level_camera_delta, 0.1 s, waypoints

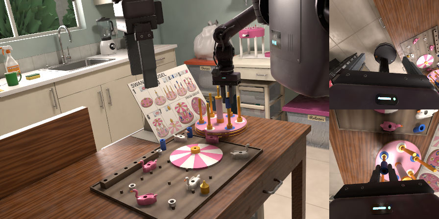R 220 429 1333, 0 100 0, -84 0 54, 22. L -51 108 541, 0 100 0, -26 0 96, 110. Base. Camera 586, -4 31 95, 99 13 0

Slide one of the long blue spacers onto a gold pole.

R500550500500501500478 L500500500500502501500 B500500500
